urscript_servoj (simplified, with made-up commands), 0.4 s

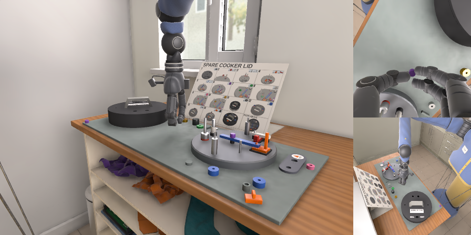R joints 103 27 -112 113 -70 3 124, 680 -54 53, 2 2 -100, 63 77 3, 5, tips 0 -16 159, 15 14 160, -15 10 159. Torso joints 716. Base. Camera 362 -701 278, 43 86 -27, 89 -45 -1
servoj([1.8041, 0.4669, -1.9482, 1.9775, -1.2175, 0.0596, 2.1719])
rq_move(246)
set_thumb([0.000, -0.016, 0.159])
set_index([0.015, 0.014, 0.160])
set_middle([-0.015, 0.010, 0.159])
set_torso([0.716])
set_base([0.000, 0.000, 0.0000])

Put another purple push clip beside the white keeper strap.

servoj([1.9045, 0.5334, -2.0111, 1.8879, -1.2080, 0.1676, 2.2291])
rq_move(252)
set_thumb([0.000, -0.013, 0.157])
set_index([0.015, 0.011, 0.158])
set_base([0.000, 0.000, 0.0002])
